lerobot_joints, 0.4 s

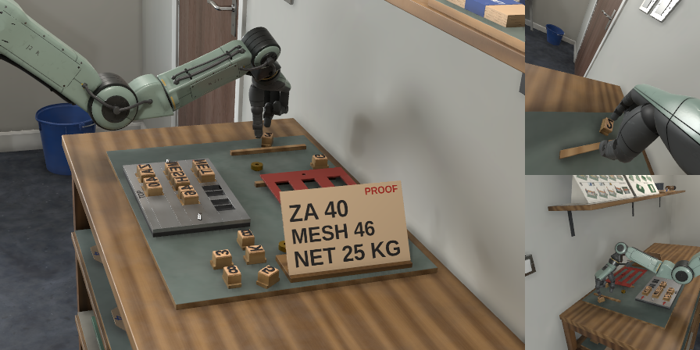R joints 7 42 70 28 -86 -45, 787 25 73, 1 2 -100, 73 68 2, 30, tips 20 22 148, 19 91 150, 8 52 89, -13 48 79. Torso joints 628. Base. Camera -223 -1646 819, 47 78 -41, 87 -50 5
{"j1.pos": 7.0, "j2.pos": 42.2, "j3.pos": 69.8, "j4.pos": 28.5, "j5.pos": -85.8, "j6.pos": -44.9, "grip.pos": 26, "thumb_x.pos": 19.7, "thumb_y.pos": 22.1, "thumb_z.pos": 148.3, "index_x.pos": 19.5, "index_y.pos": 90.6, "index_z.pos": 150.0, "middle_x.pos": 7.8, "middle_y.pos": 52.5, "middle_z.pos": 89.3, "ring_x.pos": -13.4, "ring_y.pos": 48.1, "ring_z.pos": 79.5, "t1.pos": 628.1, "forward.pos": 0.0, "left.pos": 0.0, "turn_left.pos": 0.0}

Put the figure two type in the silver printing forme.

{"j1.pos": 6.0, "j2.pos": 47.3, "j3.pos": 58.1, "j4.pos": 31.3, "j5.pos": -82.0, "j6.pos": -52.5, "grip.pos": 26, "thumb_x.pos": 19.8, "thumb_y.pos": 22.1, "thumb_z.pos": 148.3, "index_x.pos": 19.4, "index_y.pos": 89.5, "index_z.pos": 150.0, "middle_x.pos": 7.7, "middle_y.pos": 52.7, "middle_z.pos": 89.6, "ring_x.pos": -13.4, "ring_y.pos": 48.1, "ring_z.pos": 79.5, "t1.pos": 628.1, "forward.pos": 0.0, "left.pos": 0.0, "turn_left.pos": 0.0}
